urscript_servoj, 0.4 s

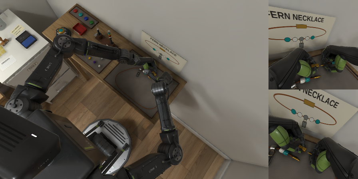R joints 58 25 -62 87 34 -69 66, 604 -71 904, 4 26 -96, 99 -12 0, 0, tips 17 37 106, 19 52 108, 7 44 66, -10 42 59, -22 40 54. L joints 87 24 -114 74 99 -9 55, 610 -19 921, -10 -71 -70, -99 12 1, 1, tips 15 -35 124, 17 -57 126, 7 -45 63, -10 -42 56, -22 -42 51. Torso joints 439. Base. Camera 244 -186 1795, 23 20 -95, 65 -76 -1
servoj([1.0090, 0.4450, -1.0781, 1.5176, 0.5988, -1.2037, 1.1573]) # right
rq_move(255) # right
set_thumb([0.017, 0.037, 0.106]) # right
set_index([0.019, 0.052, 0.108]) # right
set_middle([0.007, 0.044, 0.066]) # right
set_ring([-0.010, 0.042, 0.059]) # right
set_little([-0.022, 0.040, 0.054]) # right
servoj([1.5185, 0.4217, -1.9918, 1.2978, 1.7303, -0.1624, 0.9514]) # left
rq_move(252) # left
set_thumb([0.015, -0.035, 0.124]) # left
set_index([0.017, -0.057, 0.126]) # left
set_middle([0.007, -0.045, 0.063]) # left
set_ring([-0.010, -0.042, 0.056]) # left
set_little([-0.022, -0.042, 0.051]) # left
set_torso([0.439])
set_base([0.000, 0.000, 0.0000])

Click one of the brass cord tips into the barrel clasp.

set_thumb([0.018, 0.040, 0.104]) # right
set_index([0.020, 0.049, 0.106]) # right
set_middle([0.007, 0.045, 0.067]) # right
set_little([-0.021, 0.041, 0.053]) # right
servoj([1.4994, 0.4209, -1.9761, 1.2871, 1.7361, -0.1662, 0.9284]) # left
rq_move(255) # left
set_thumb([0.017, -0.052, 0.118]) # left
set_index([0.019, -0.041, 0.119]) # left
set_middle([0.007, -0.044, 0.063]) # left
set_ring([-0.011, -0.042, 0.057]) # left
set_base([0.000, 0.000, -0.0001])
